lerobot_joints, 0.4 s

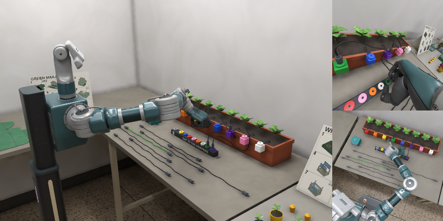R joints 100 32 -107 84 -121 80 -65, 687 -150 126, 18 13 -97, 60 -80 0, 16, tips 17 25 106, 17 69 108, 6 43 74, -10 40 66, -21 39 60. Torso joints 626. Base. Camera -342 -1390 836, 51 78 -35, 83 -56 -4
{"j1.pos": 99.6, "j2.pos": 31.7, "j3.pos": -106.8, "j4.pos": 83.8, "j5.pos": -120.6, "j6.pos": 79.5, "j7.pos": -65.2, "grip.pos": 17, "thumb_x.pos": 17.0, "thumb_y.pos": 24.7, "thumb_z.pos": 106.4, "index_x.pos": 17.1, "index_y.pos": 68.9, "index_z.pos": 107.5, "middle_x.pos": 6.4, "middle_y.pos": 43.3, "middle_z.pos": 74.3, "ring_x.pos": -10.0, "ring_y.pos": 40.4, "ring_z.pos": 66.2, "little_x.pos": -21.5, "little_y.pos": 38.7, "little_z.pos": 59.6, "t1.pos": 625.6, "forward.pos": 0.0, "left.pos": 0.0, "turn_left.pos": 0.0}

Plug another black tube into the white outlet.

{"j1.pos": 101.4, "j2.pos": 34.4, "j3.pos": -111.1, "j4.pos": 86.5, "j5.pos": -117.9, "j6.pos": 79.8, "j7.pos": -88.2, "grip.pos": 17, "thumb_x.pos": 17.2, "thumb_y.pos": 24.2, "thumb_z.pos": 106.5, "index_x.pos": 17.1, "index_y.pos": 69.6, "index_z.pos": 107.4, "middle_x.pos": 6.3, "middle_y.pos": 43.3, "middle_z.pos": 74.4, "ring_x.pos": -10.0, "ring_y.pos": 40.5, "ring_z.pos": 66.4, "little_x.pos": -20.7, "little_y.pos": 38.8, "little_z.pos": 59.5, "t1.pos": 625.6, "forward.pos": 0.0, "left.pos": 0.0, "turn_left.pos": 0.0}
